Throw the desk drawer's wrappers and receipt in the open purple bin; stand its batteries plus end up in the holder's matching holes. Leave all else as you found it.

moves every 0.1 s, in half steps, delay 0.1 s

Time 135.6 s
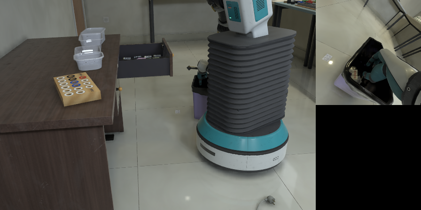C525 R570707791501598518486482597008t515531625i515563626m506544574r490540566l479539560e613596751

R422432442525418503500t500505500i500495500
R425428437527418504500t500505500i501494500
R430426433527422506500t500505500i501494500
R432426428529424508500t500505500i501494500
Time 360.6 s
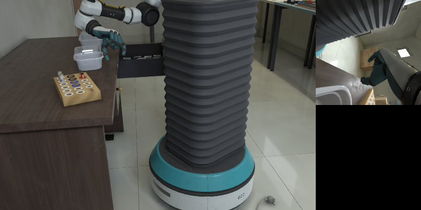C525 R457586557523577440594466492038t515510624i515583626m507544574r490540566l478539559e488555631

R558528628526494482500
R552528627530496484500
R549528626534498486500
R548528627537498487500
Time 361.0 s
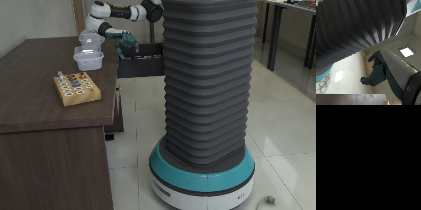C525 R468591583533583455590457488038t515510625i515583626m507544574r490540566l478539559e493551652

R545526627538498489500
R544526629541498489500
R543526631541498489500
R541526632542500491500
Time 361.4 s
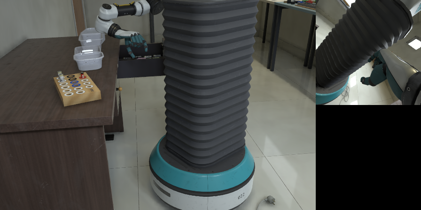C525 R477597609540589478587455478038t515510625i515583626m507544574r490540566l478539559e496542669

R537524629542504491500
R534526629544510490500
R531528631543516488500
R525534633542524491500
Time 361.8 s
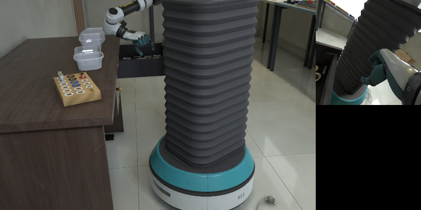C525 R485604639547588504581458459038t515510625i515583626m507544574r490540566l478539559e497532681

R517540631540532492500
R509550627539542497500
R501558615535552505500
R495564603533558514500
